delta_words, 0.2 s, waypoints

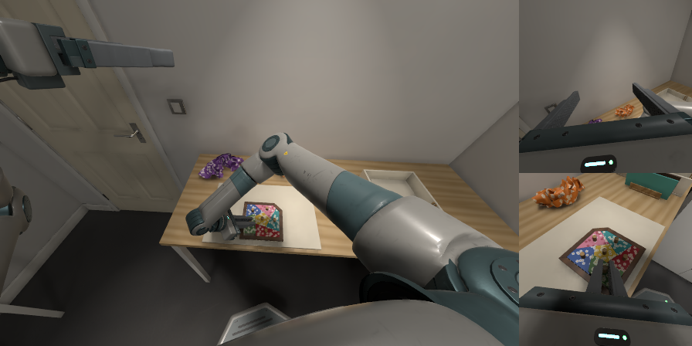R -37 700 366, 61 70 36, 45 7 -89, 13. L -217 80 371, 48 24 84, 87 -2 -49, 128. Camera 1638, 0 73 69, 100 0 0

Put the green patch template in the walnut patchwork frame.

R down 7 close 5 L right 0 tipaway 0
